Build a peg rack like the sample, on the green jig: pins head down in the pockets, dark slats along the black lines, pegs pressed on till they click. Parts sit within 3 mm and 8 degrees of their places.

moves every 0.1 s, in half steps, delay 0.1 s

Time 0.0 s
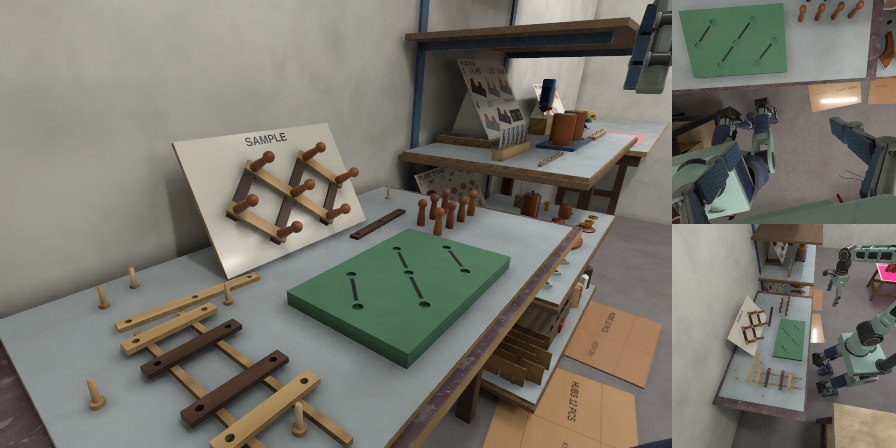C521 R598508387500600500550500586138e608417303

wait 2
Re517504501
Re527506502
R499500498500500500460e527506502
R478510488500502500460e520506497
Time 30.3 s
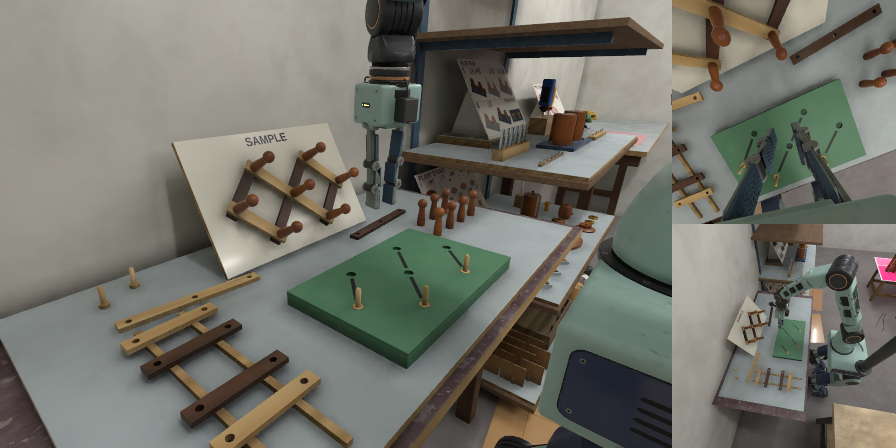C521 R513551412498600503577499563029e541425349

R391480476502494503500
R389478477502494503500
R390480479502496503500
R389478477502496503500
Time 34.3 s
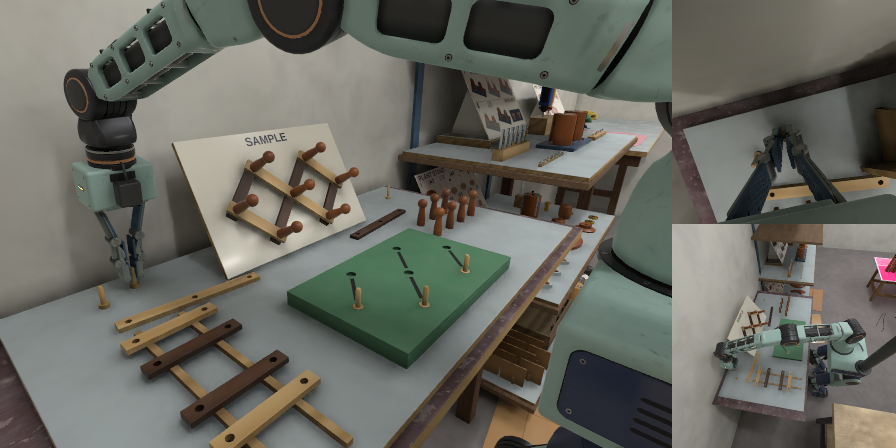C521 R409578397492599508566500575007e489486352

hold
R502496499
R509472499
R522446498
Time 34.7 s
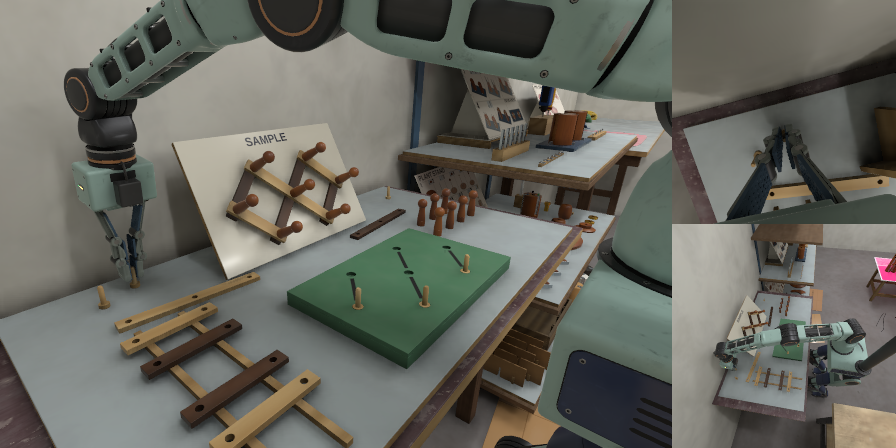C521 R409577396492599507566500575006e489485352

R554444499
R585460501e539388476
R605476502
R614486502499502498500
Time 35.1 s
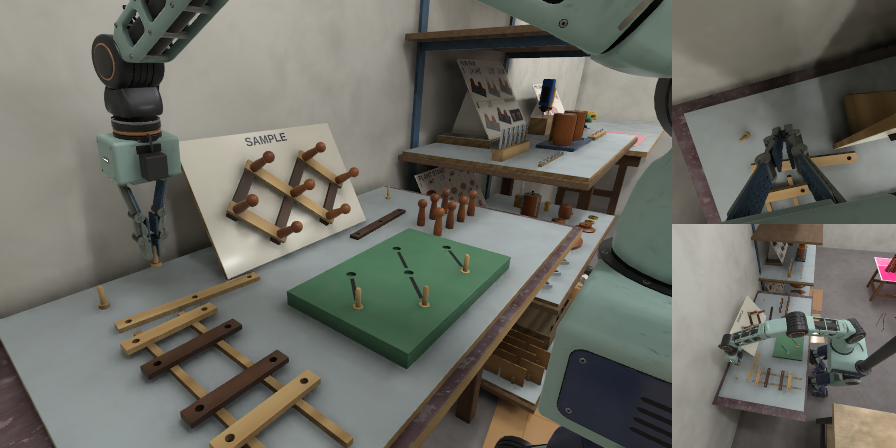C521 R423567396491599508566500575006e495466348

R617494502
R617498502
R617498502
R616498505
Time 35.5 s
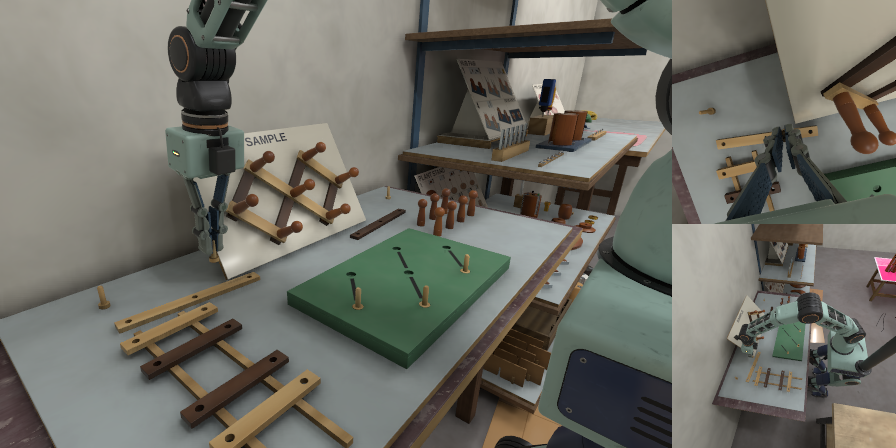C521 R448566396491599508567501575006e507447346

R615498503
R615498503
R613498503
R613498503
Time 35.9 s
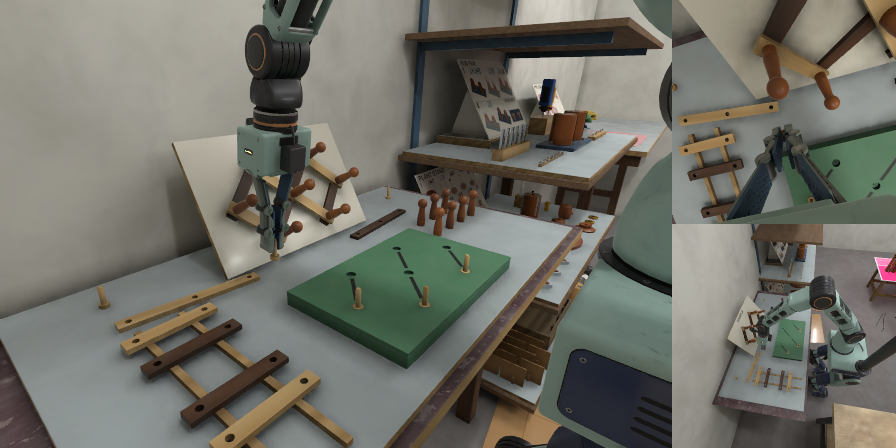C521 R472565397491599507566501575006e520435347

R617498502
R615496503
R615498503
R615498503
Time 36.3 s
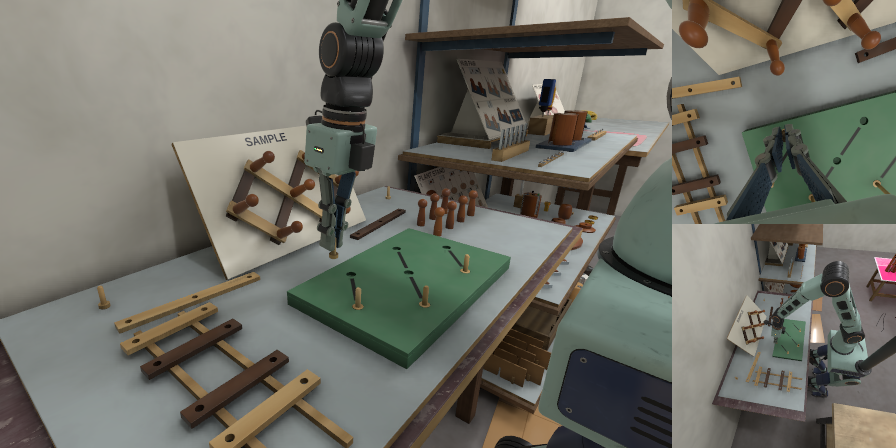C521 R497565397491599507566501575006e534428348

R613502503
R608508503
R584518502
R553526502
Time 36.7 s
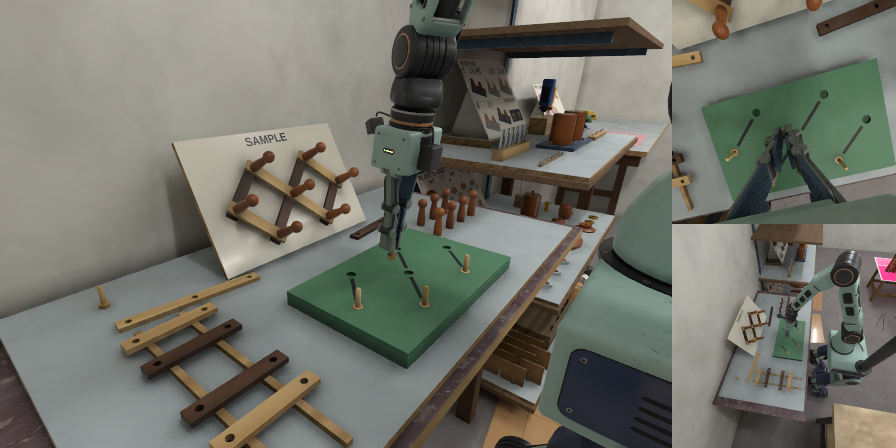C521 R521566398491599507566501575006e546423350

R524526501
R510518501
R503508501
R500504500
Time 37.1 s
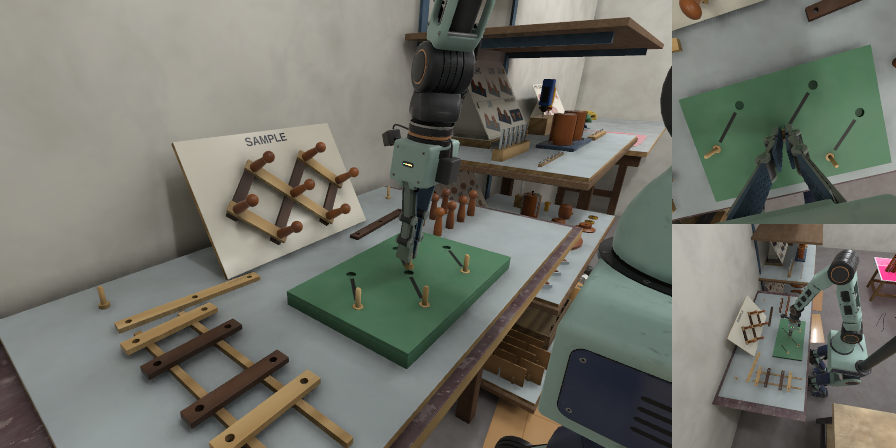C521 R526571398492599507566500575006e548424354

hold
R498500501
hold
hold
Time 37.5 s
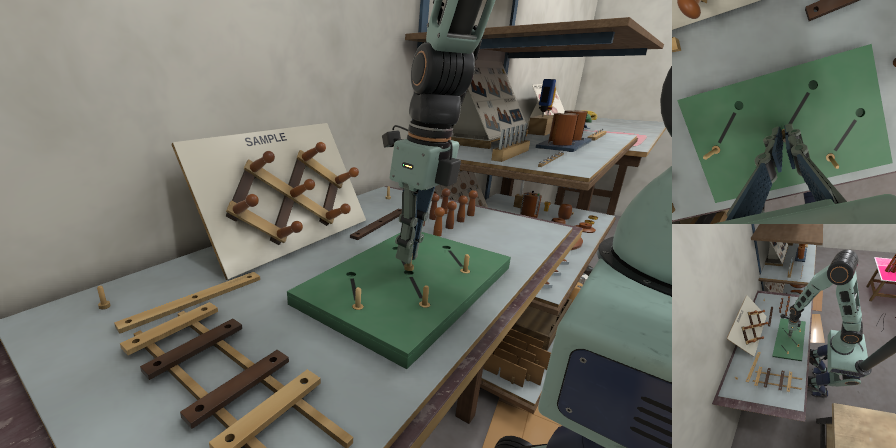C521 R526571398492599507566500575006e548424355

R500504500
R500508500
R498510501
R500510500
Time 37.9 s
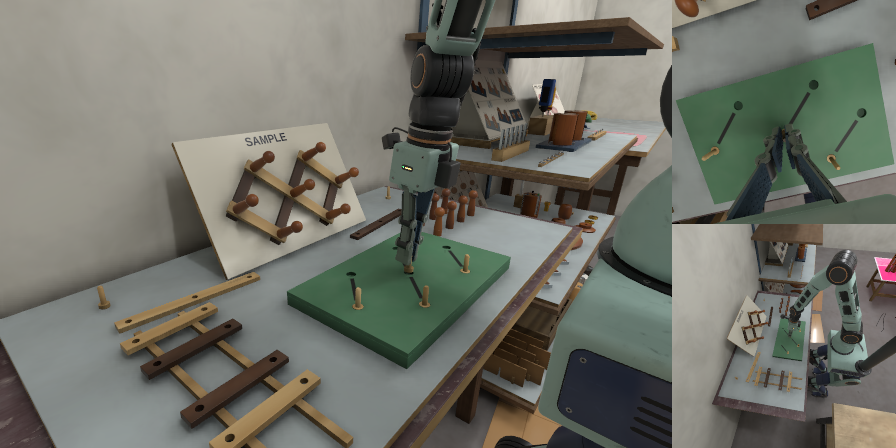C521 R526572398492599507566500575006e547425356

R500510500
R500510500
hold
hold
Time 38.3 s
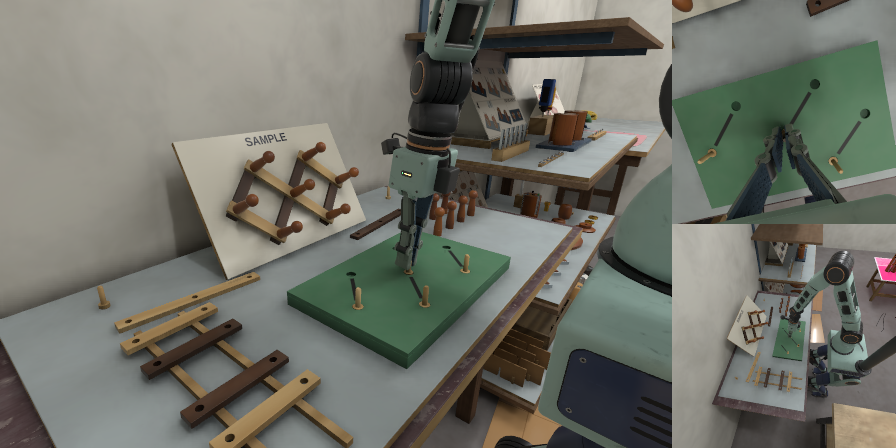C521 R526574398492599507566500575006e546426358

hold
R500500500500500500519
hold
hold
hold
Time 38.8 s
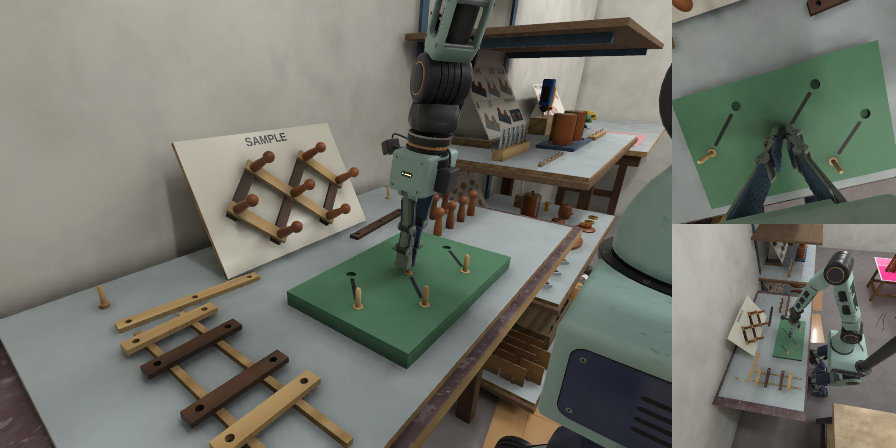C521 R526574398492599507566500575013e546426358

hold
hold
R500484500
R500456500
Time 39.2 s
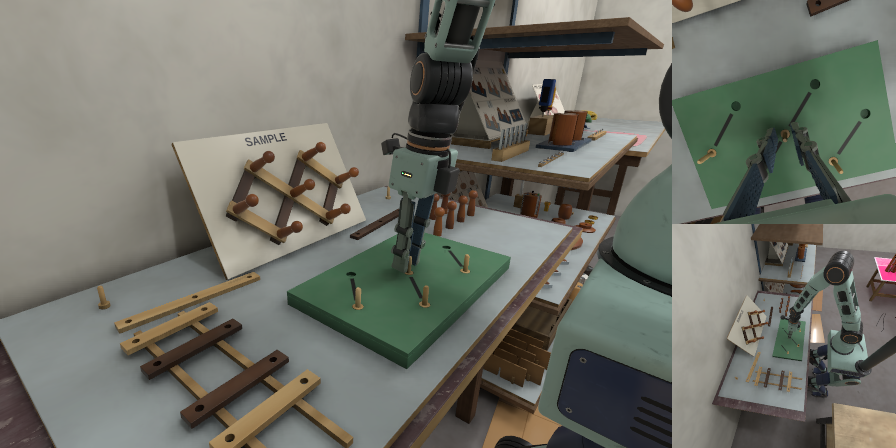C521 R526574398492599507566500575026e546426358

R494440499500496500500
R486442500499488498500
R477452500497478499500
R467462500494470499500e502496485
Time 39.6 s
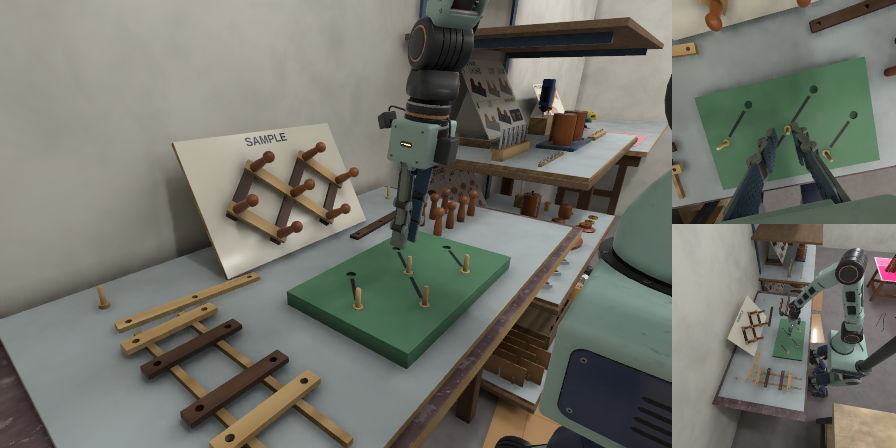C521 R524562398492599506562500579026e551421349

R461472498493464500500e492502495
R456480497493462497500e489506505
R454484498493462497500e488506510
R454484498494462499500e484508512
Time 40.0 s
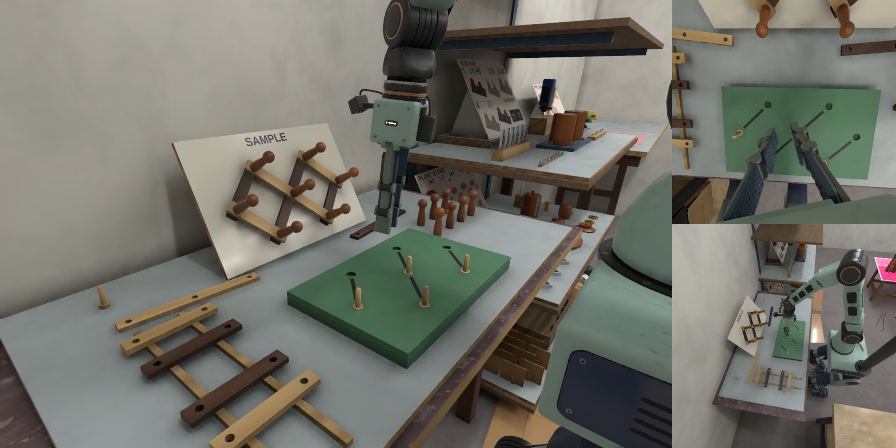C521 R515556397492600500539503592026e550421347

R453488496494462499500
R453490496494462499500
R451490498495462496500
R451490498495462496500
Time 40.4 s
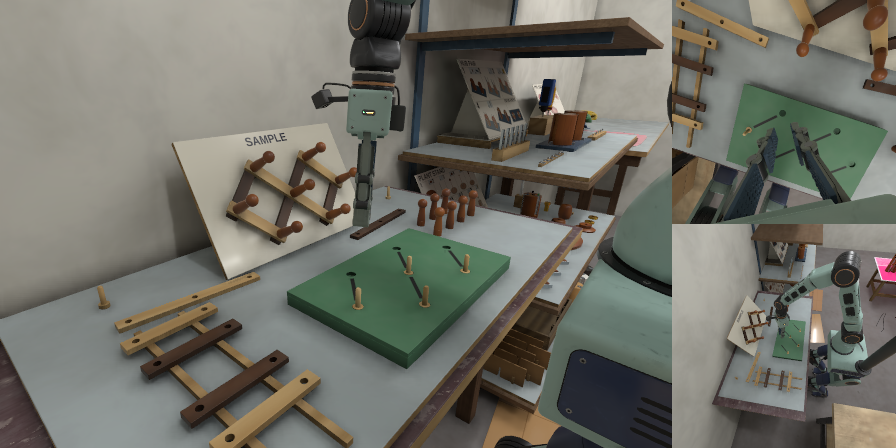C521 R505553397495600493511507599026e546423350

R451492498495462496500
R452492499496462498500
R454492498496462498500
R453492496497462495500
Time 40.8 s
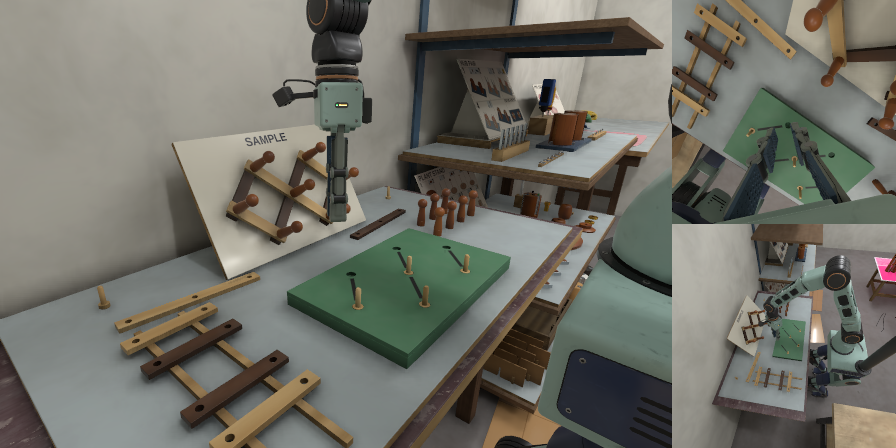C521 R495551397501599490483510598026e540426353

R451492498497462495500
R451492498497462495500
R454492498498464497500
R451492498500462496500
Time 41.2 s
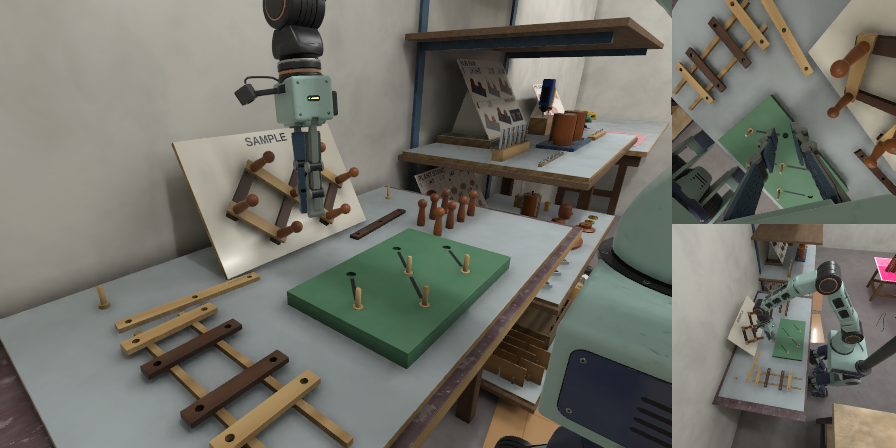C521 R485549396508599488456514589026e534431356

R452492499499462494500
R451492498499462494500
R454492498500462496500
R453490496500462496500
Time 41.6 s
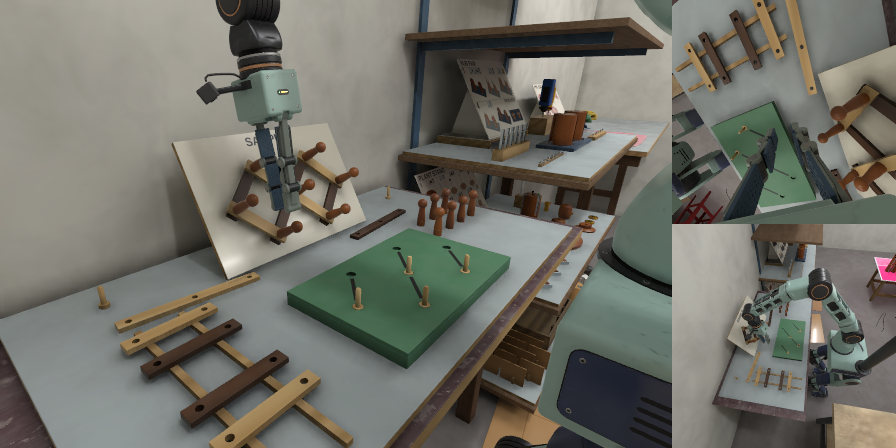C521 R474547396516598491434518573026e527436358

R454492498501464494500
R452494499501464494500
R454492498501462494500
R455492500502462496500
